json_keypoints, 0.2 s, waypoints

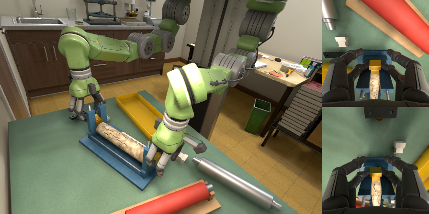R 664 -160 939, 0 11 -99, -100 -1 0, 39, tips 19 -27 146, 18 28 147, -18 21 147, -18 -20 146. L 661 163 939, 0 -10 -100, 100 1 0, 52, tips 19 34 147, 18 -34 146, -18 -20 145, -18 20 145. Base. Camera 955 312 1336, -72 -43 -54, -57 81 11
{"right": {"points": [664.3, -172.6, 1058.8, 693.5, -159.6, 939.4, 634.3, -160.3, 939.5], "thumb": [18.6, -27.4, 146.2], "index": [18.4, 27.9, 146.8], "middle": [-18.4, 20.7, 146.6], "ring": [-18.4, -19.8, 146.2]}, "left": {"points": [660.6, 174.6, 1058.0, 696.7, 163.1, 938.6, 625.1, 162.3, 938.5], "thumb": [18.6, 33.8, 146.9], "index": [18.4, -33.9, 146.3], "middle": [-18.4, -20.3, 144.6], "ring": [-18.4, 20.2, 144.6]}, "base": [0.0, 0.0, 0.000]}

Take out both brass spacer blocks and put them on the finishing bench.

{"right": {"points": [664.4, -172.8, 1059.3, 693.6, -159.8, 940.0, 634.6, -160.4, 940.0], "thumb": [18.6, -27.6, 146.2], "index": [18.4, 27.1, 146.6], "middle": [-18.4, 0.2, 139.4], "ring": [-18.4, -0.1, 138.3]}, "left": {"points": [660.4, 174.8, 1058.6, 696.6, 163.3, 939.3, 624.8, 162.5, 939.2], "thumb": [18.7, 33.8, 146.9], "index": [18.4, -34.2, 146.4], "middle": [-18.4, -0.5, 136.7], "ring": [-18.4, 0.6, 136.7]}, "base": [0.0, 0.1, 0.000]}
